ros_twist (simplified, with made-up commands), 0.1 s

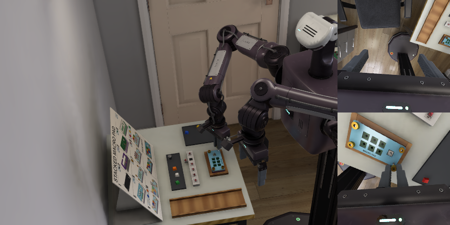R 310 -300 62, 0 0 -100, 33 -94 0, 11. L 403 192 442, 0 0 -100, 0 -100 0, 110. Base. Camera 877 1077 1532, -20 -74 -65, -94 33 -9

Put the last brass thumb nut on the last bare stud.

right_twist: {linear: {x: 0.003, y: -0.003, z: -0.039}, angular: {x: 0.00, y: 0.00, z: 0.00}}
right_gripper: {position: 0.008}
left_twist: {linear: {x: 0.000, y: 0.000, z: 0.000}, angular: {x: 0.00, y: 0.00, z: 0.00}}
left_gripper: {position: 0.110}
cmd_vel: {linear: {x: 0.000, y: 0.000}, angular: {z: 0.00}}
